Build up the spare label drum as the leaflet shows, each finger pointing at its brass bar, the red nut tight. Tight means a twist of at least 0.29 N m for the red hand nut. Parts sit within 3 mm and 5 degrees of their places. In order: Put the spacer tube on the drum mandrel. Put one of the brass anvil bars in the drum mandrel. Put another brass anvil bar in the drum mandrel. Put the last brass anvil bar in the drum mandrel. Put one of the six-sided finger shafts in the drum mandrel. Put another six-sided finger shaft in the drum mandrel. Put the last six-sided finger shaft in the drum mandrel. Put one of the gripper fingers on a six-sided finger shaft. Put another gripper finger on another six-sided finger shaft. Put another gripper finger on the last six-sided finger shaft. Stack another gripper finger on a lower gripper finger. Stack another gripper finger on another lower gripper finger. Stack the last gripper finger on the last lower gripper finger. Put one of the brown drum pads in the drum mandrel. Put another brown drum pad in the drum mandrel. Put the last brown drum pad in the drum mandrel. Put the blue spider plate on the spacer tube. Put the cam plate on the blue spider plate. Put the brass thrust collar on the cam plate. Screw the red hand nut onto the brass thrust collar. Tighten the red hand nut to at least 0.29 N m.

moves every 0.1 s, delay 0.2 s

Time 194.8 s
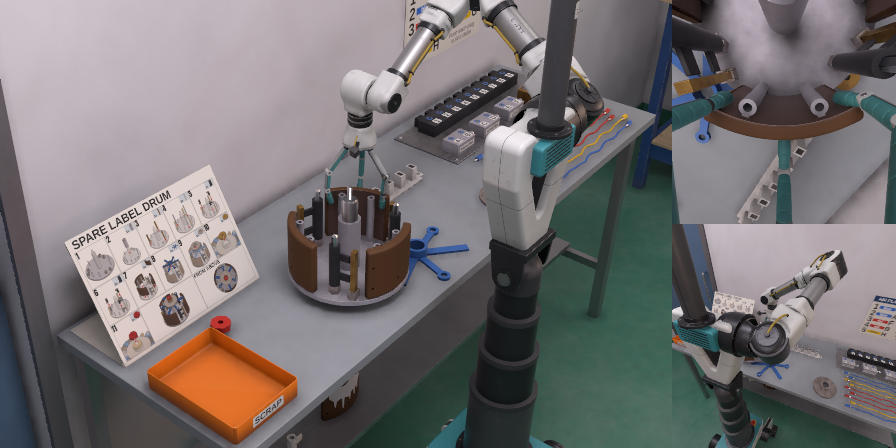C535 R519840760500600501423499564093t500428698i562535699m487508697e587718797

Ri499499500
Rt500501500
Ri499500500
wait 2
R499496496
R499492495
R499487495
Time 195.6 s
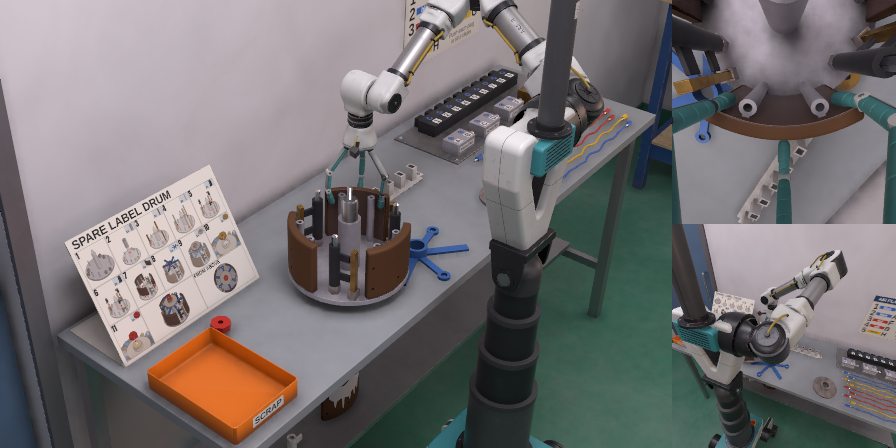C535 R519840760500600501424499564093t500432699i559533700m480512699e587718797

R500483496t500499500e505490497
R500474498i501501500m499500500
R500464498
R500450498
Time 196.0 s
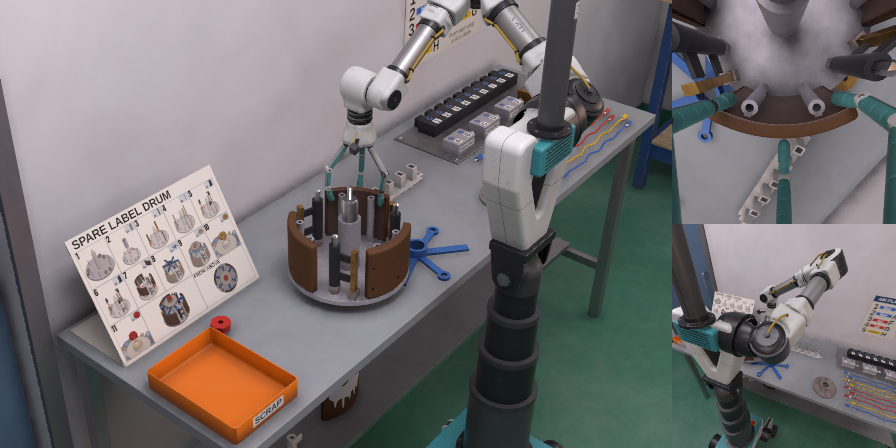C535 R519837759500600501424499564093t500432699i559534700m480512699e588716796

R501442498m499501500
R500440498e520478495
R501445498e517480494
R500457498e512485494
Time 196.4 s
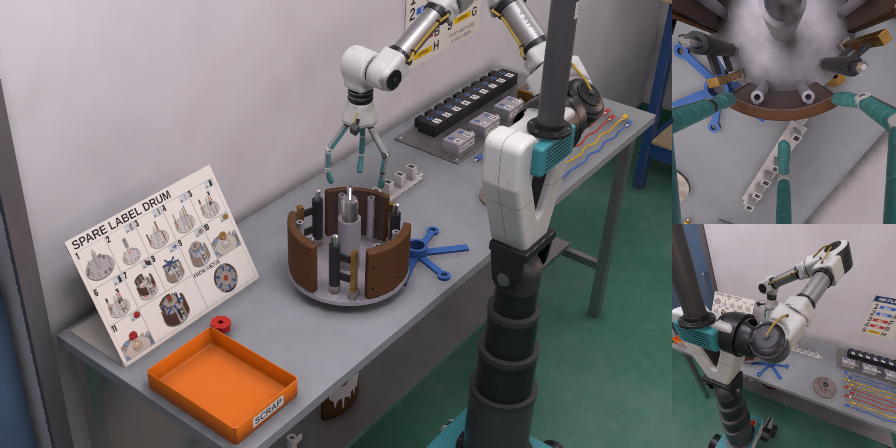C535 R519819759499600501424498564095t500431699i560534700m479512699e595708795

R500469498
R500483499
hold
hold
